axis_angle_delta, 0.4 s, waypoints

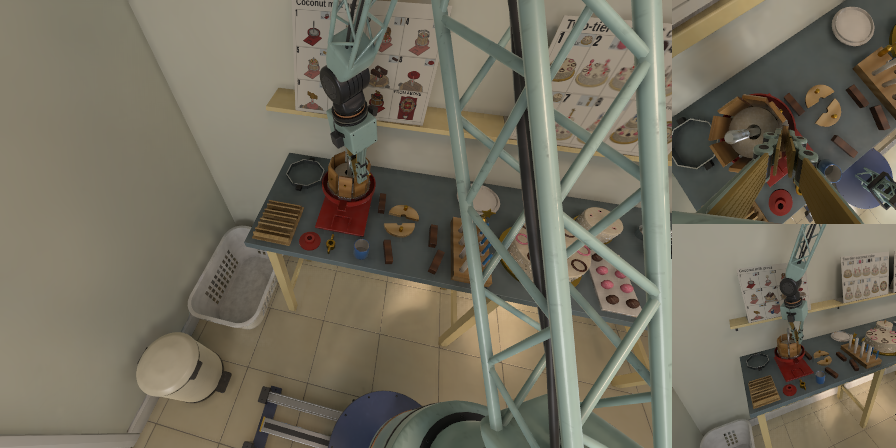R 727 303 195, 15 -14 -98, -71 -71 0, 9. Base. Camera 51 227 844, 58 13 -81, 22 -97 0

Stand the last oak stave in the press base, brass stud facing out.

position: 0.0 0.1 -0.7; rotation: 0.84 0.54 0.04 0.1; gripper: 0.0
base: 0.0 0.0 0.0
